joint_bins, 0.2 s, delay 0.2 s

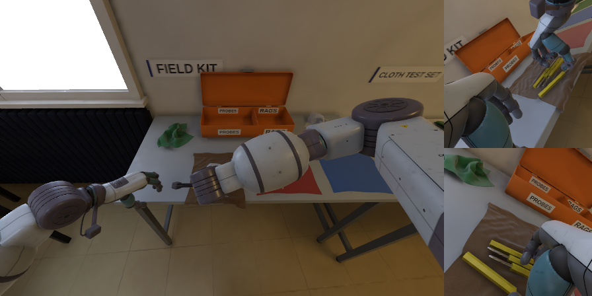R joints 105 25 -111 126 35 -93 120, 549 35 863, 3 0 -100, 98 -18 3, 31, tips 24 21 139, 24 92 137, 9 54 93. L joints 0 60 5 138 53 -47 4, 489 268 903, 19 -13 -97, -80 56 -24, 50, tips 21 -23 153, 30 -93 155, 6 -93 154. Torso joints 480. Base. Head 0 45. Camera 197 0 1445, 71 0 -71, 0 -100 0

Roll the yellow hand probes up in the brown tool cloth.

125 122 127 122 128 126 135 29 128 132 129 128 126 128 128 128 128 128 128 127 128 127 128 128 106 128 128 128 128 128 128 128 128 128 129 128 128 128 128 128
